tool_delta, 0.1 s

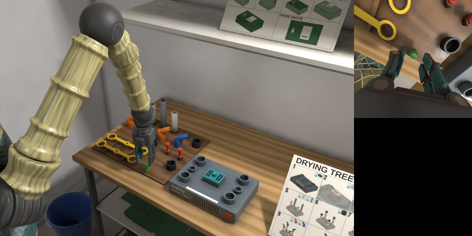R -136 904 1102, 0 100 0, 95 0 -32, 42. Camera 988, 0 54 84, 100 0 0

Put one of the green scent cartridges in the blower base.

R500501504
